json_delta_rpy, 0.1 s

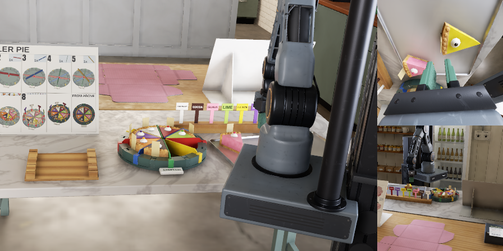R 138 -309 110, 1 0 -100, -75 67 -1, 22. Base. Camera 0 1353 721, 21 -91 -36, -96 -26 8

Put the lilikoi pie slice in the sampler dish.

{"arm": {"position": {"x": -6.3, "y": -4.0, "z": -2.2}, "rotation": {"roll": -0.1, "pitch": 0.0, "yaw": -2.5}}}
